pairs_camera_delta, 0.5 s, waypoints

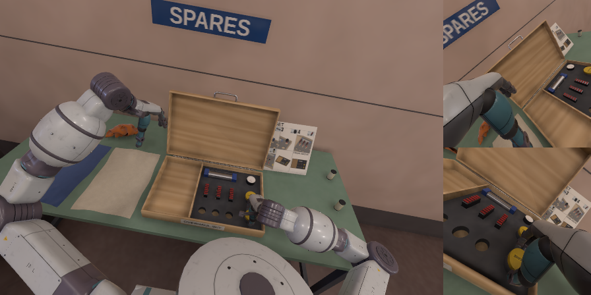R 135 316 981, -14 73 67, 10 -66 74, 51, tips 22 19 154, 30 91 155, 6 90 154. L -274 -57 824, -13 73 68, -44 57 -70, 119, tips 21 14 152, 30 -130 154, 6 -130 154. Base. Camera 928, 13 -73 -67

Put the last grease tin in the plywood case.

R: position x=-1 y=+3 z=+3 grip=+3 thumb thumb_x=+0 thumb_y=-3 thumb_z=+0 index index_x=+0 index_y=+1 index_z=+0 middle middle_x=+0 middle_y=+1 middle_z=+0 | L: position x=-1 y=+0 z=+0 rotation rx=-0.7 ry=+0.1 rz=+0.1 thumb thumb_x=+0 thumb_y=+0 thumb_z=+0 index index_x=+0 index_y=+0 index_z=+0 | base forward=+0 left=+0 turn_left=+0.0
